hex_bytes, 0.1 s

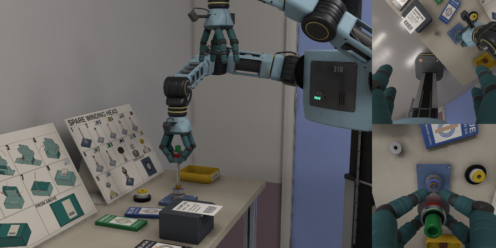R -28 352 1439, 0 100 0, -93 0 37, 13, tips 20 -15 129, 19 14 130, -19 15 129, -19 -15 130. L 90 40 1333, 0 100 0, -43 0 90, 112, tips 19 66 131, 19 -66 131, -19 -66 131, -19 66 131. Base. Camera 498, 0 17 99, 100 1 0

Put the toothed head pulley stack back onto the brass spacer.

7FF80488A800800800FFF800800800800800800800800800800800800800800800800800800000800800800800800800800800800800800800800800800
